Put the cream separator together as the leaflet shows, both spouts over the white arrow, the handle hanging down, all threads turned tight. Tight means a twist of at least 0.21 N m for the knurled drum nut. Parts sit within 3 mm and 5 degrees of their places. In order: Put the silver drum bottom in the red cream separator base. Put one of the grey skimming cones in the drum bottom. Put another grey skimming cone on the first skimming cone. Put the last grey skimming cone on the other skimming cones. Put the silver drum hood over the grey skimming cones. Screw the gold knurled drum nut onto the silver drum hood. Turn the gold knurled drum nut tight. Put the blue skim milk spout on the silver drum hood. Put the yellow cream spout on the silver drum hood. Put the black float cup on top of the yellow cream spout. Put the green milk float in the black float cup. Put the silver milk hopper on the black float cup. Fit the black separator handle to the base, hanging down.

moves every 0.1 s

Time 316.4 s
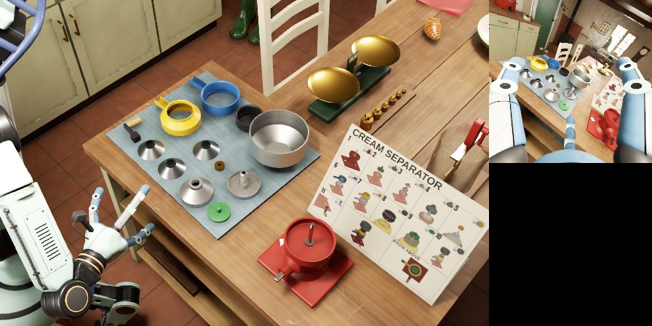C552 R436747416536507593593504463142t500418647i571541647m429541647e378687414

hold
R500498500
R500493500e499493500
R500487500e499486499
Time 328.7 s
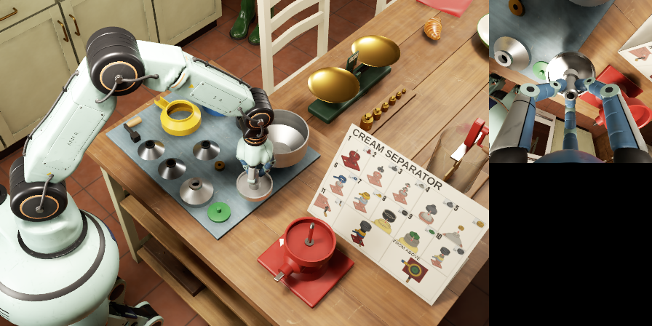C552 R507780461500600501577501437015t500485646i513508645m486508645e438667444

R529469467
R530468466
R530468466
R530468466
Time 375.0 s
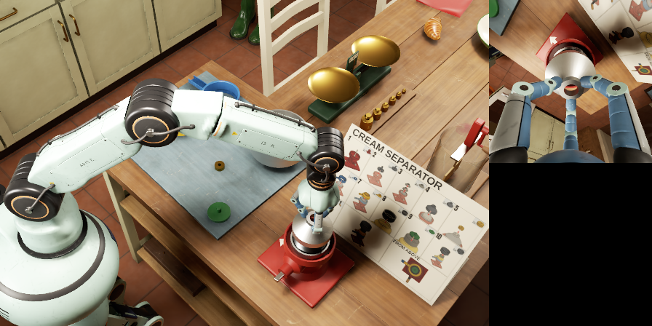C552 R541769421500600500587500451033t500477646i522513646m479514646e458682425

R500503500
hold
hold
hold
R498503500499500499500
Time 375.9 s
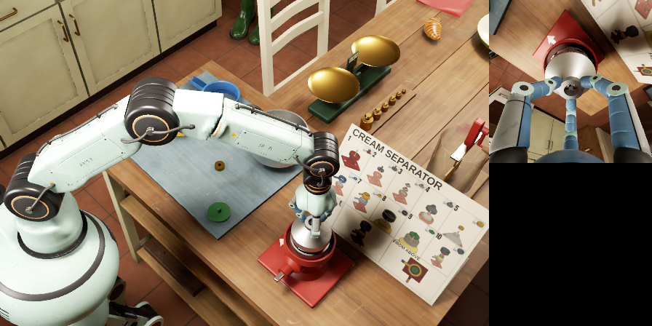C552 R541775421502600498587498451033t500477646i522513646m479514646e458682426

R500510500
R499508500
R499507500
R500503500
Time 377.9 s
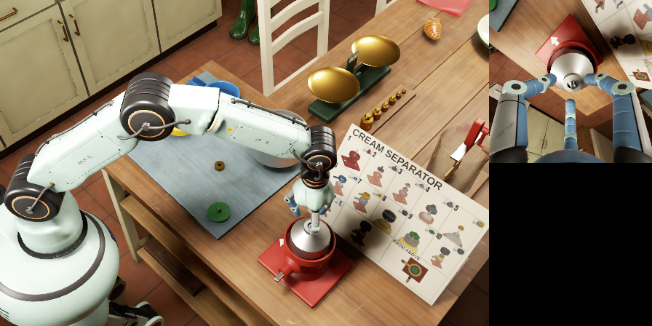C552 R539770423502600499591497460045t500469646i526515645m474515645e455680427

R481488524500474501500t500508498i490494497m510494497
R478498529500469501500t500500501i500500501m501500501
R477505530500468500500t500507499i492496498m508495498
R477508530500468500500t500497501i504503502m495503502
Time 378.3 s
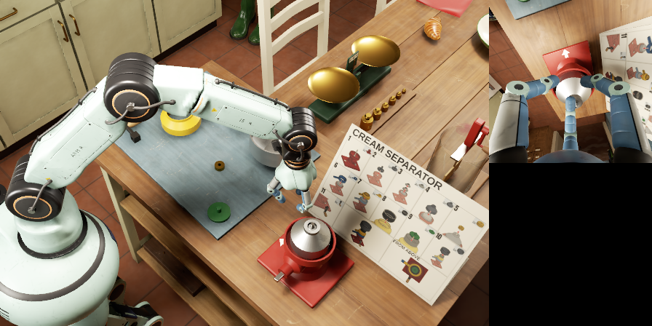C552 R529769436503600500600497505035t500473645i521512644m479512645e448672432

R477511530500468501500t500498501
R477514531500467501500
R478515531500468501500t500498501
R477514531500468501500
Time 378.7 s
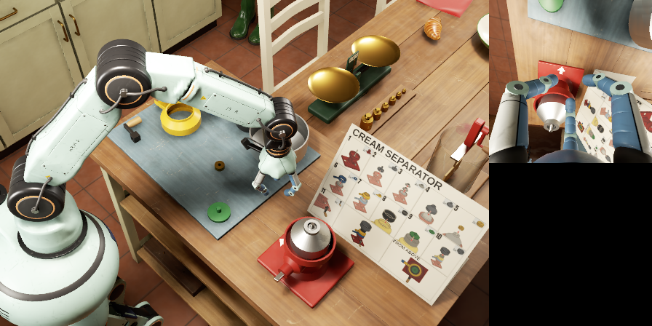C552 R518775450502600500585498553045t500469646i526515646m473515646e443669438

R477514530500468500500
R477514530500468500500
R477514530500468501500
R477515530500468501500
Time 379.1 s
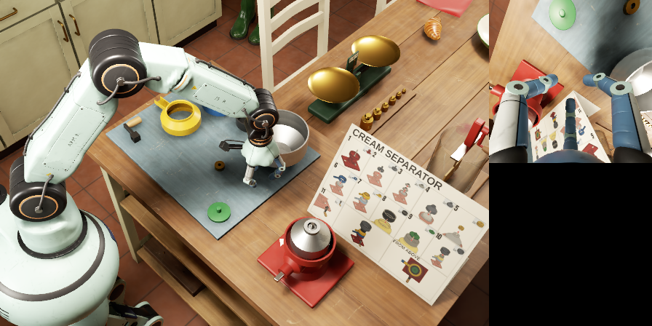C552 R508782463501600501549499587045t500469647i526516646m473515646e440668443

R477515530500468500500
R478514530500468500500
R477514530500468500500
R477515531500468501500
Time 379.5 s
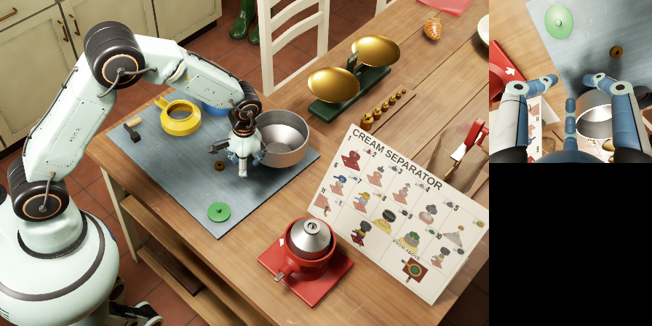C552 R498788476501600501502499600045t500469647i526516646m473515646e437668450

R477514531500468500500
R477514531500468500500
R476514531500468500500
R476516530500468500500
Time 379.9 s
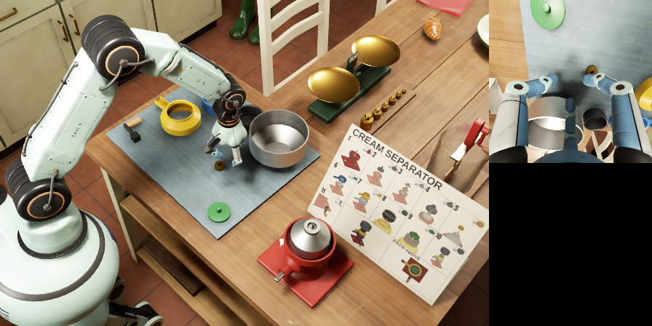C552 R487795490500600500454500589045t500469647i526516646m473515646e435669457

R477518530500468500500
R481524526500472500500
R486531520500480500500
R491530512500488500500
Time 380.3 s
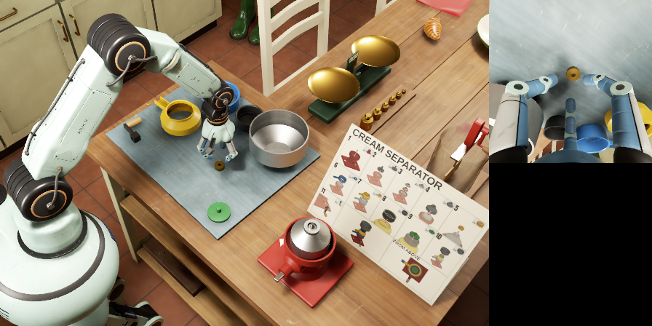C552 R479806500500600500425500566046t500469647i526516646m473515646e436674465

R496523505
R499513501501499500500
hold
R500501500500500500500
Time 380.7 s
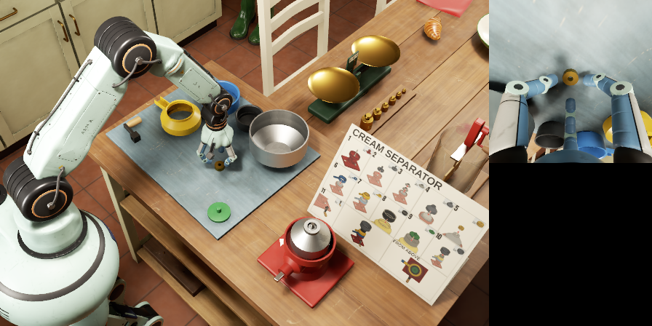C552 R479811500500600500423500564046t500469647i526516646m473515646e438678468

hold
hold
hold
R500505499
R500511499
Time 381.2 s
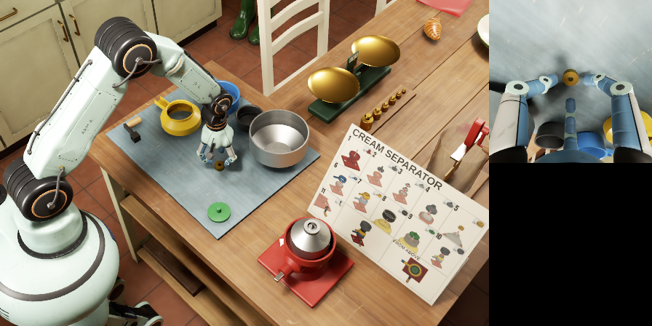C552 R479812500500600500423500563046t500469647i526516646m473515646e438679469

R500515500
R500516501t500506500i496497500m505497500
R500514500t500503499i498498499m503498499
R500509500t500511496i487492495m513492495
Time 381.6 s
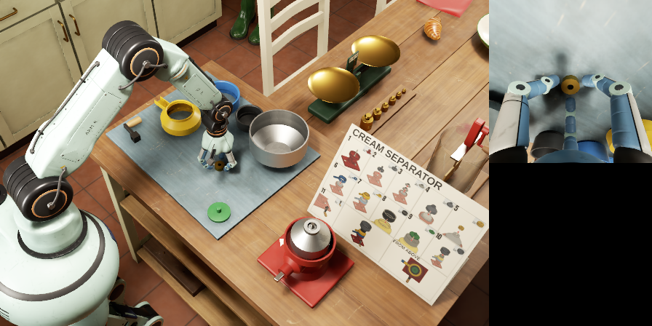C552 R479818500500600500423500564039t500473647i524514646m476514646e441683471

R500505500t500505500i497498500m504498500
Rt500502501
Rt500499501i500500501m501500501
Rt500510495i486492493m514492493
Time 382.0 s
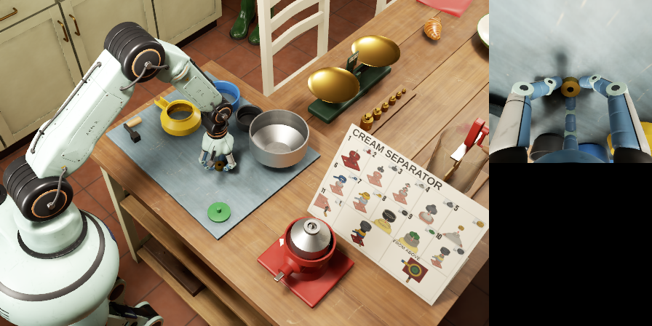C552 R479820500500600500423500564031t500476646i521512646m480512646e441684471

Rt500522489i472484483m527484483
Ri474485485
hold
Rt500520490i476486485m526487484
